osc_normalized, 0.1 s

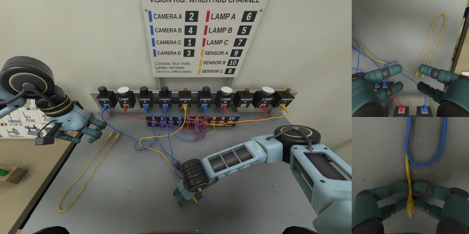R 243 -52 -8, 0 0 -100, 59 -81 0, 9, tips 19 -11 108, 19 14 108, -19 13 108, -19 -14 108. L 350 291 235, 0 -1 -100, 0 100 -1, 25, tips 19 21 109, 19 -21 109, -19 -20 109, -19 20 109. Base. Head 0 47. Camera 132 1 573, 68 0 -73, 0 -100 0

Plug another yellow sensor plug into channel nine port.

[0.000, 0.000, 0.000, 0.000, 0.000, 0.000, 0.97, 0.000, 0.008, 0.001, 0.000, -0.006, 0.001, 0.000, 0.000, 0.000, 0.000, 0.000, 0.000, 0.000, 0.000, 0.000, 0.000, 0.000, 0.000, 0.53, 0.000, 0.000, 0.000, 0.000, 0.000, 0.000, 0.000, 0.000, 0.000, 0.000, 0.000, 0.000, 0.000, 0.000, 0.000, 0.000, 0.000]
